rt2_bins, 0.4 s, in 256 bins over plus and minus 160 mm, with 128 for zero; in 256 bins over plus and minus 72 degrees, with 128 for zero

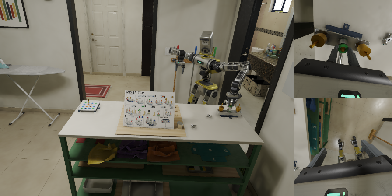R 405 8 263, 0 0 -100, 0 -100 0, 110. L 235 625 107, 0 0 -100, 90 -44 0, 29. Base. Camera 1653 1674 927, -41 -80 -44, -90 44 3

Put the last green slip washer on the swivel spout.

0 128 128 128 128 128 128 0 128 128 124 128 128 128 199 128 128 128
